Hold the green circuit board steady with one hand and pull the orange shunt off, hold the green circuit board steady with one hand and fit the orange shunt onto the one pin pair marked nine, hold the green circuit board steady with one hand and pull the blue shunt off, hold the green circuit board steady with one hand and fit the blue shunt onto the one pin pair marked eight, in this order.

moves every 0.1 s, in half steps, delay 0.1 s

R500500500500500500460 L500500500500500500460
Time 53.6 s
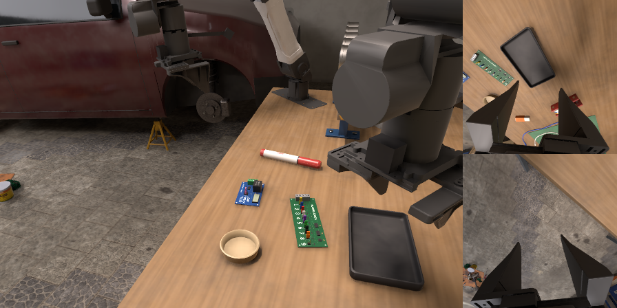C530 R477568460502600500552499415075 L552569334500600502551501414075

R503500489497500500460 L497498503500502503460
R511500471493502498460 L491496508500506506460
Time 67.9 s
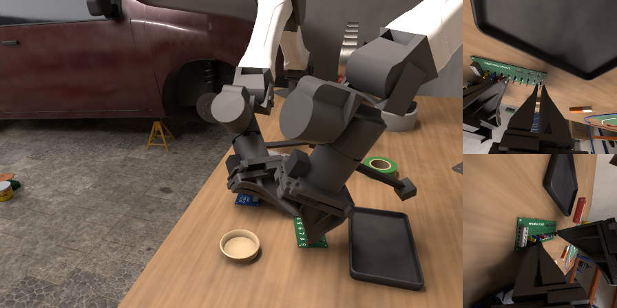C530 R525592359524556421539420455000 L525591345458591503496502400009

R501488507500500500500 L495466521495500507500
R498478515499498501500 L497466541497500508500
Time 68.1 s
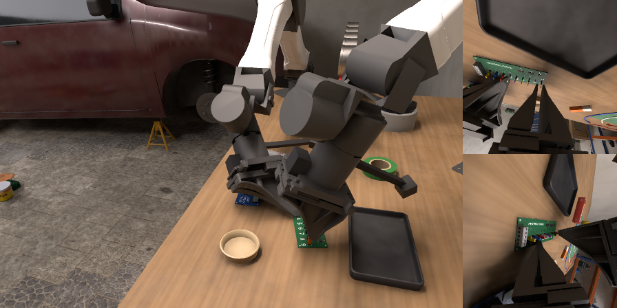C530 R524591359523556420539420455000 L525590346458591502496501400009

R500470521 L502476552
R496464525494498503500 L503486557497500506500
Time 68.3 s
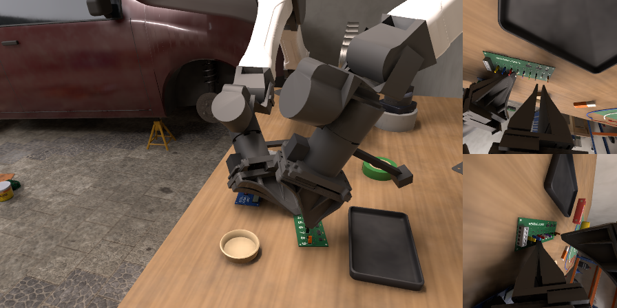C530 R525591361524556421539420455000 L524587350456590502496501400009

R494468527493498504500 L504494555
R496478528 L503494551497500503500
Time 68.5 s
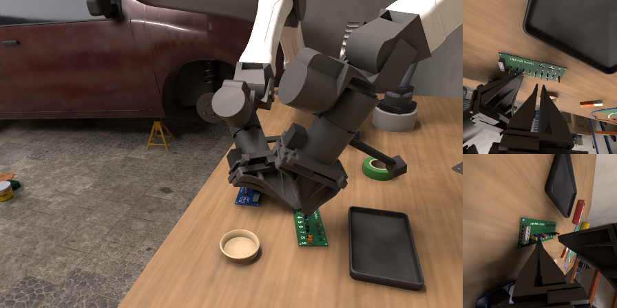C530 R524589363524556421540420455000 L525587356455589502495500400009

R501486518 L501494545498500504500
R504490510 L498496537497500506500
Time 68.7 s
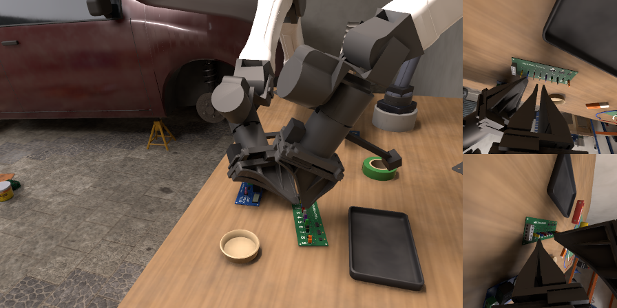C530 R524589366524556421540420456000 L525587361455590502494500400009

R503490503494498503500 L500506524497500503500
L501514513499500501500
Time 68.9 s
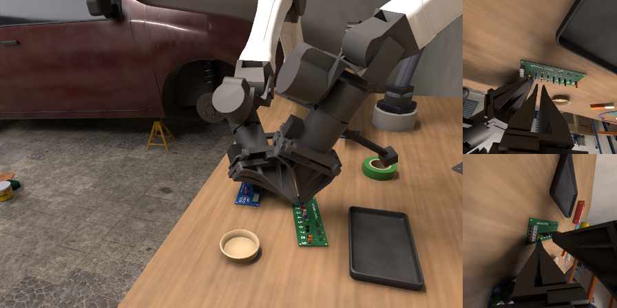C530 R525590366524556421540420456000 L525588364455589502494499400009

L501510504
hold
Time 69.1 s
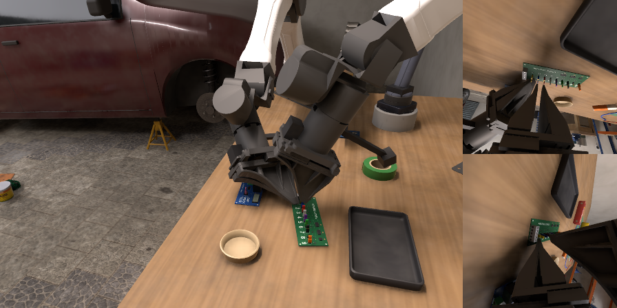C530 R525591366524556421541420455000 L525589365455589503493500400009

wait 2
R496500501499500501500 L497492503
R494520505504500499500 L494484505497500503500
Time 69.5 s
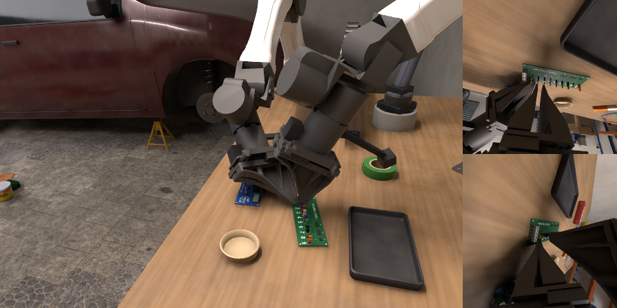C530 R525591367524556421540420455000 L525589365455589502493499400009

R496546520514502498500 L498486507499500501500
R500574535526504498500 L504490507
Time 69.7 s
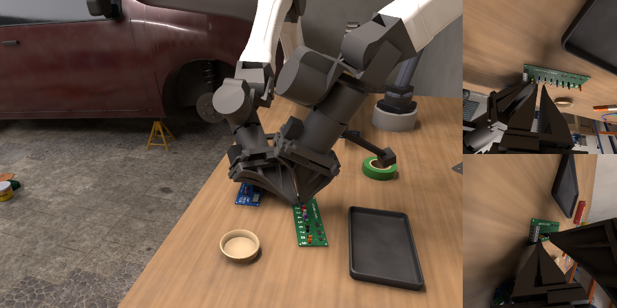C530 R525592367524557421540421455000 L526589366455589502493499400009

R503602554537506499500 L503490503499498501500
R507628570547508498500 L503490503
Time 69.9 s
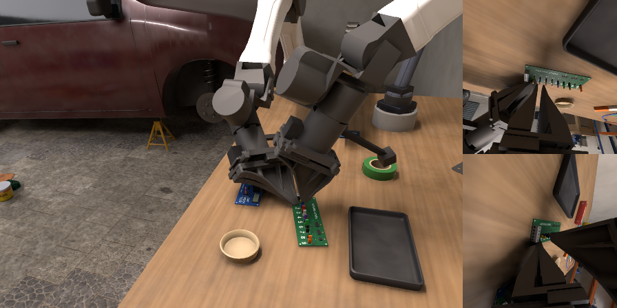C530 R525592367524558422540421454000 L526589366456590502493499400009

R505634574550508498500
R503632575
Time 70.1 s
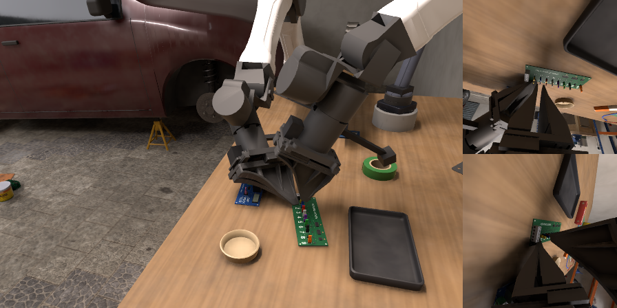C530 R525593367524558422540421454000 L526589366456590502493499400009

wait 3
L500506503500500500500
L499520501501502499500
L499526501
L503526503
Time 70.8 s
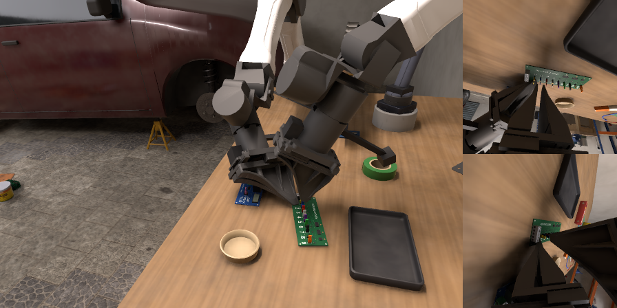C530 R525593367524558422540421454000 L526589366455589503493499400009

L507522502502502496500
hold
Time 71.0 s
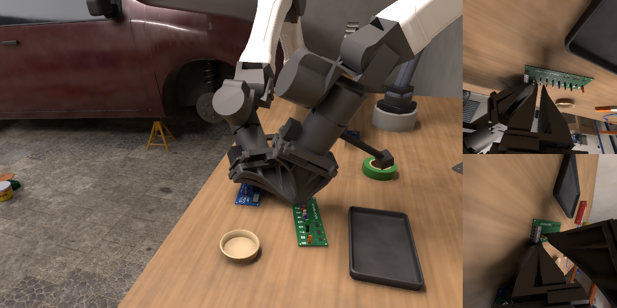C530 R525593367524558422540421454000 L525590366455589503493499400009

hold
hold
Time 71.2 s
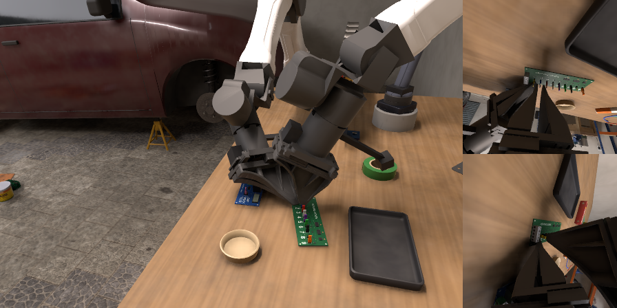C530 R525593367524558422540421454000 L525591366455589503493499400009

hold
L501506501501500499500
L499500501500500500491
L499498501
hold
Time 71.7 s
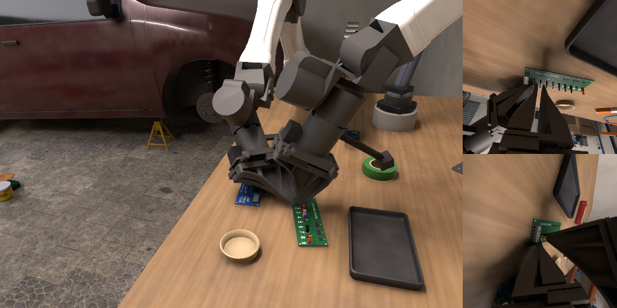C530 R525593367524558422540421454000 L525591366455589503493499400000

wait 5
L486476499500500508500
L476458500499500514500
L475448499498500515500
L476442497
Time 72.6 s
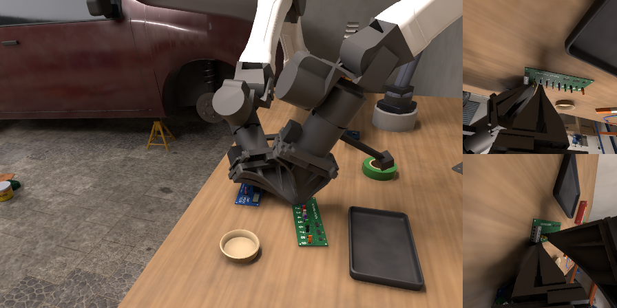C530 R525593367524558422540421454000 L525591366455589503493500400000

L479446498498498513500
L485454498500500508500
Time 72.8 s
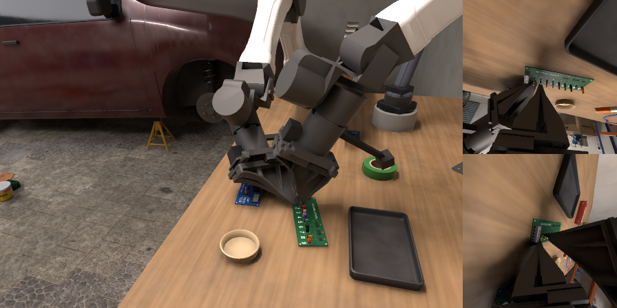C530 R525593367524558422540421454000 L525590366455589503493499400000

L493466498500500506500
L501476501500500503500
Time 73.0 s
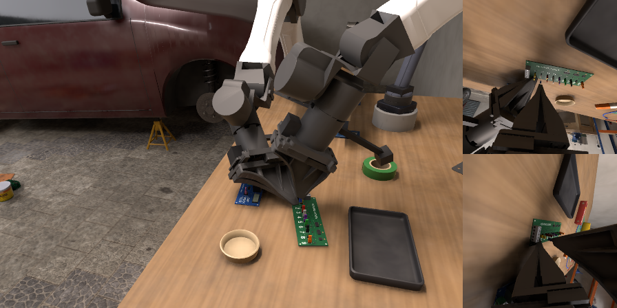C530 R525593367524558422540421454000 L524587366454589503493499400000

L501480501500500503500
hold
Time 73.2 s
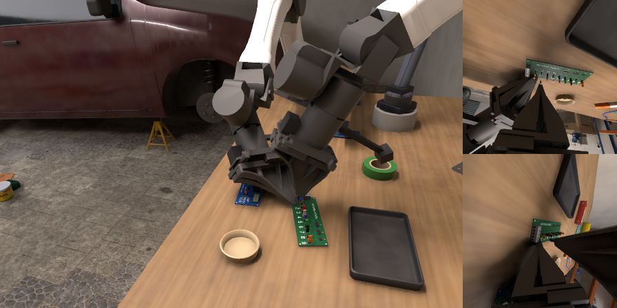C530 R525593367524558422540421454000 L525587366455589503493499400000

L499478501
hold
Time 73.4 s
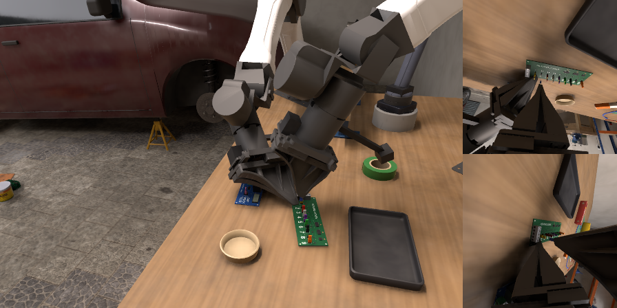C530 R525593367524558422540421454000 L525587366455589503493499400000

hold
hold
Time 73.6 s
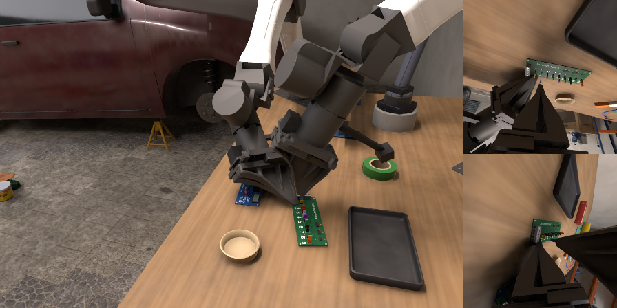C530 R525593367524558422540421454000 L525587366454589503493499400000

L499480493
L498476483501502504500
L499482472501502501500
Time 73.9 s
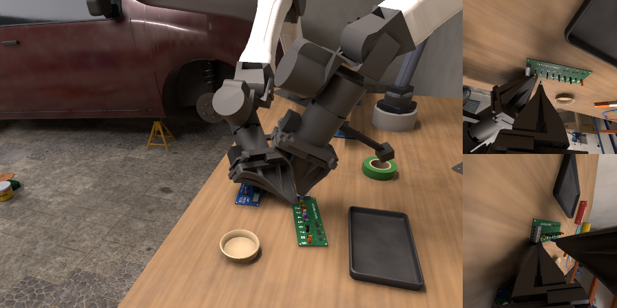C530 R525593367524558422540421454000 L525586365454589503493499400000

L500492462501500499500
L498494456501500499500
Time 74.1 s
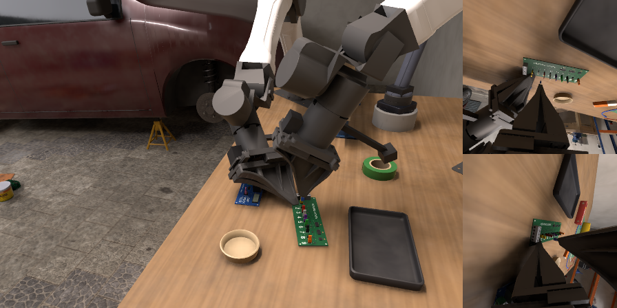C530 R525593367524558422540421454000 L525586363455589503492500400000

L497500452
L497506452
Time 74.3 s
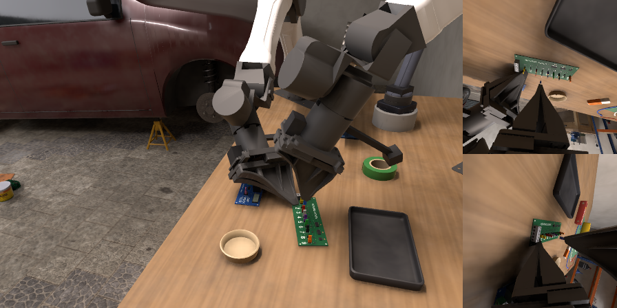C530 R525593367524558422540421454000 L525585359454589503493500400000

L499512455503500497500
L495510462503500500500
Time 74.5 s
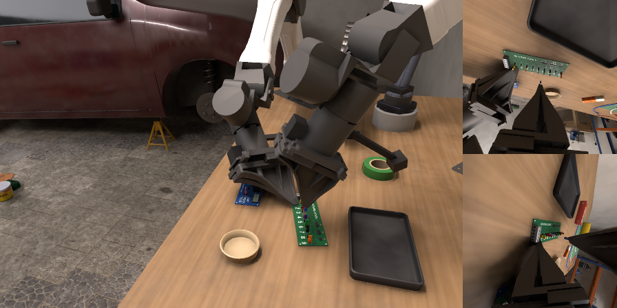C530 R525593367524558422540421454000 L524584354454589503493499400000

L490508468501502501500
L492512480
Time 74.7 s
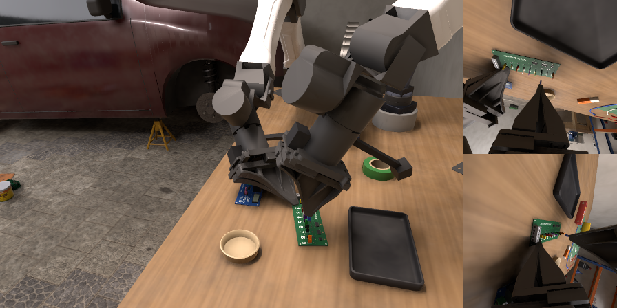C530 R525593367524558422540421454000 L524586350454589503494500400000

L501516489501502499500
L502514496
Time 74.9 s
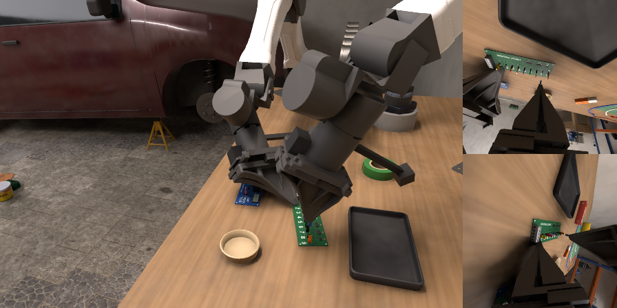C530 R525593367524558422540421454000 L524586348454589503493500400000

L501514499
hold
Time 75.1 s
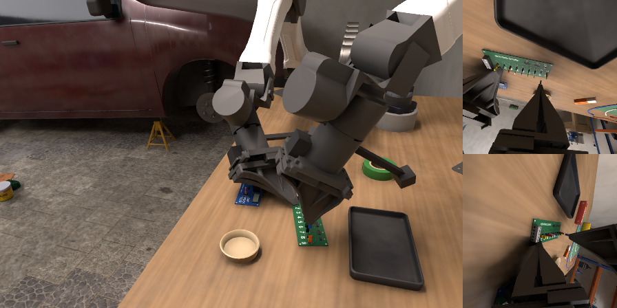C530 R525593367524558422540421454000 L524586348454589503493500400000

hold
L500520500500502497500
L499524501499502496500
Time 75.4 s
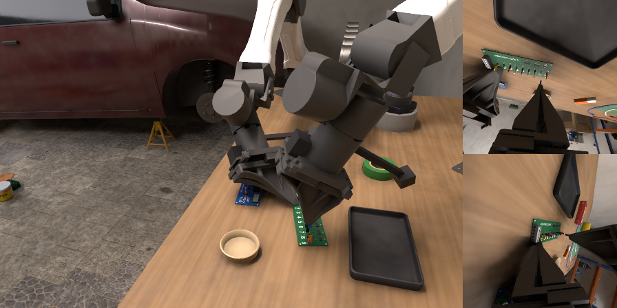C530 R525593367524558422540421454000 L524586348454589503493500400000

L499526499
L499520499
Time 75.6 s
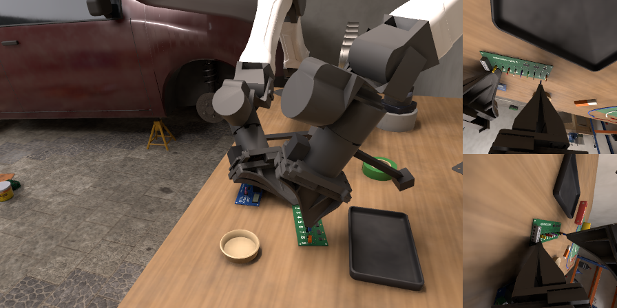C530 R525593367524558422540421454000 L524588348455589503493500400000

L499516499
hold
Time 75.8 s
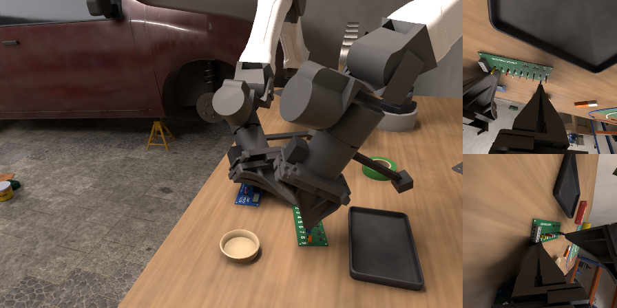C530 R525593367524558422540421454000 L524589348455589503493500400000

hold
hold
L501514499
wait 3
L504512504502504496500
L508512509503508494500
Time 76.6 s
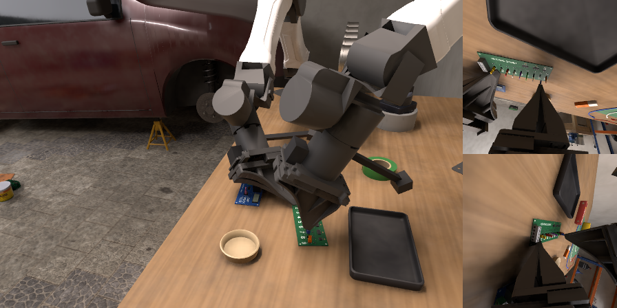C530 R525593367524558422540421454000 L523589348455589503493500400000

L508512509506506495500
L505512506
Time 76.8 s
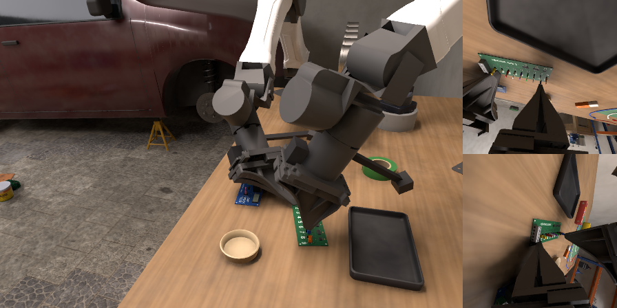C530 R525593367524558422540421454000 L524589348456589504491500400000

L503512506
hold
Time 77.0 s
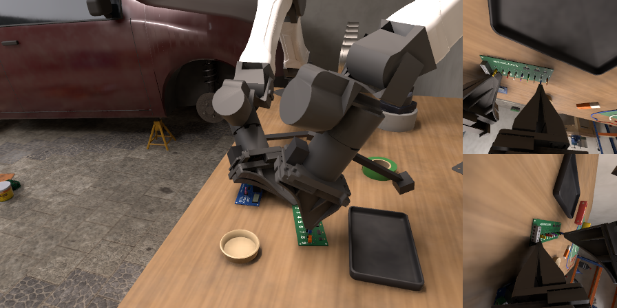C530 R525593367524558422540421454000 L524589348456590505491501400000

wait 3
L496514504503502500500
L490516504
L490514501503502503500
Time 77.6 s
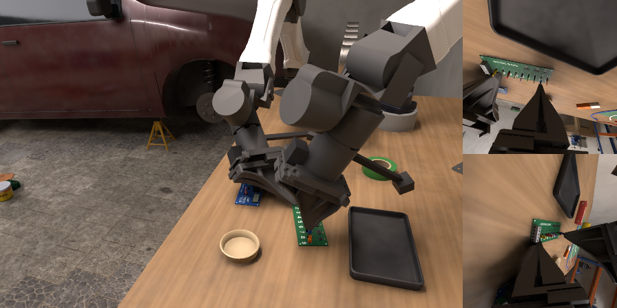C530 R525593367524558422540421454000 L524590349456590505491501400000

hold
L491512505
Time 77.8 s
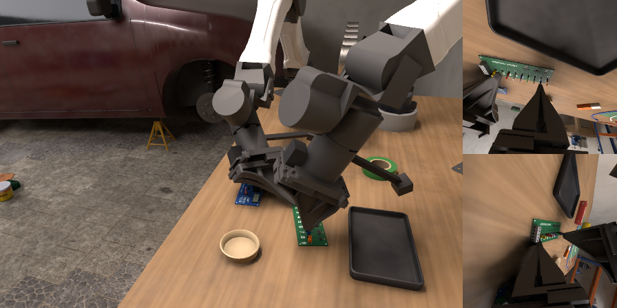C530 R525593367524558422540421454000 L524590348456589505491501400000

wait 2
L508526503503500494500
L522540507504500486500
L536554510505500479500
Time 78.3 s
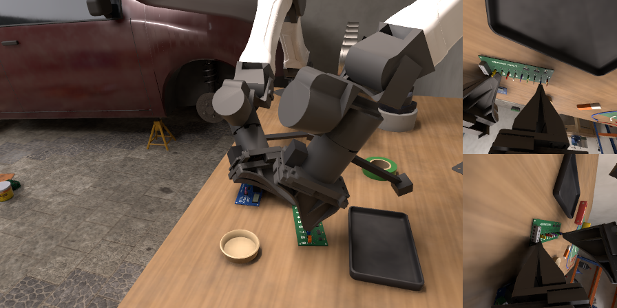C530 R525593367524558422540421454000 L524590348456590505491501400000

L549564509506498473500
L550564514507500472500
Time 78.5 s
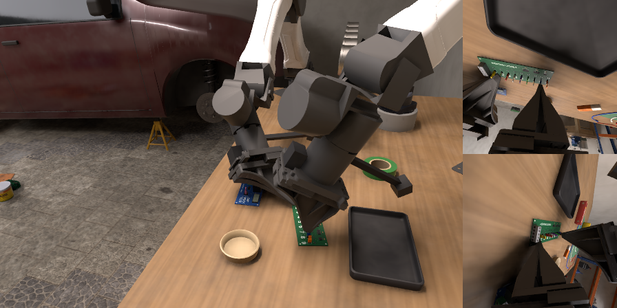C530 R525593367524558422540421454000 L524591348457590505491501400000

L552562512
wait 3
L531534507504500486500
L513512502502500496510
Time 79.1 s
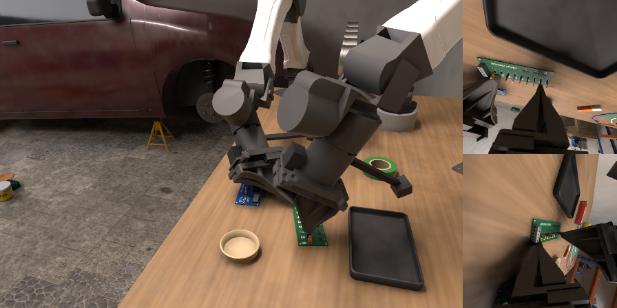C530 R525593367524558422540421454000 L524591348457590505491502400000

L510508505500500497509
R504626572547508498500 L510506505
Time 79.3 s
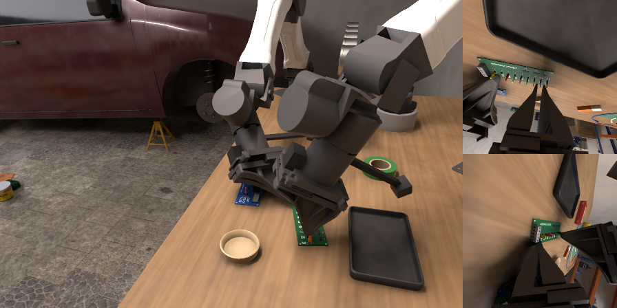C530 R525593367524558422540421454000 L524591348456590505491502400011

R503596554537506499500 L507496499
R503562533524504500500 L504482496500500500500
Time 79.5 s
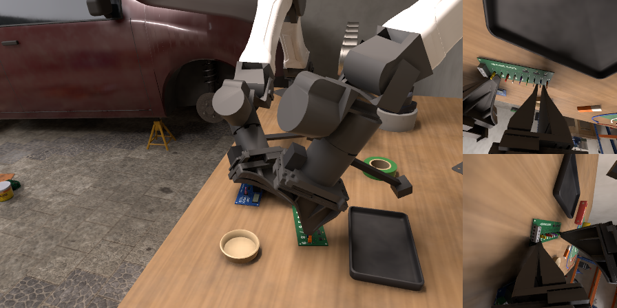C530 R525592367524558422540421454000 L524591348457590505491502400009

R496526514511502501500 L502468496500500503500
R493492498500500500500 L496454493498502507500
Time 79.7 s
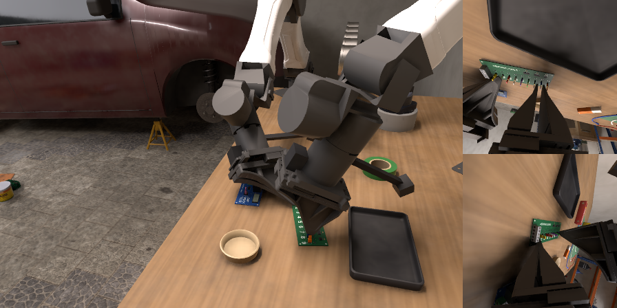C530 R525592367524557422540421454000 L525591348458591506491502400009

R487462495497500503500 L500436492
R477434499497498503500 L512424492500500508500
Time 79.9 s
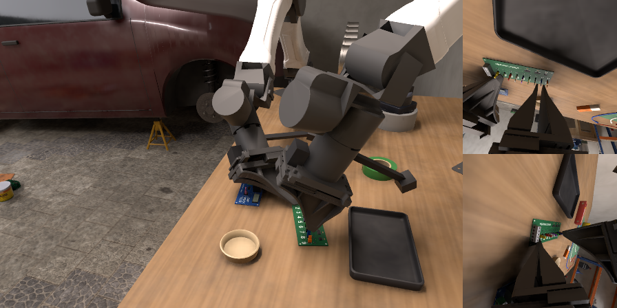C530 R525591367524557421540420455000 L525588348458590506491502400009

R467412514494498503500 L523422493
R458396528491498502510 L530428494
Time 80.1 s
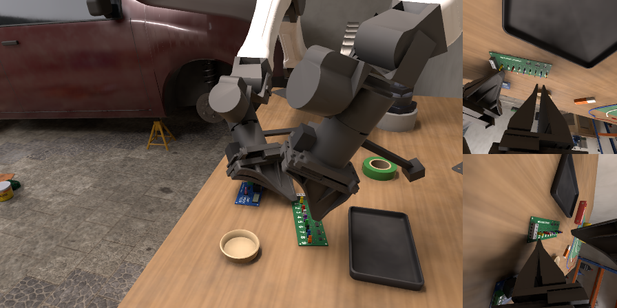C530 R523588368525559423540421453000 L527582347456590506491502400009

R457396536490498504509 L537444499500502500500
R464408538 L541458503501502499500
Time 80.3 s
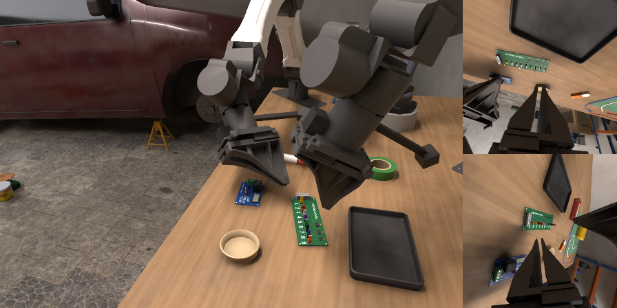C530 R519581372525558422540421454010 L530577347456590505491502400009

R474432531 L532468503
R485452522 L523476501
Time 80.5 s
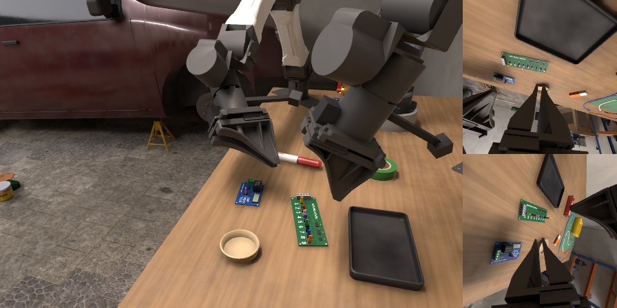C530 R516574375524556421541420456010 L534574347457590506491502400009

R491466511
R494472505 L514494504
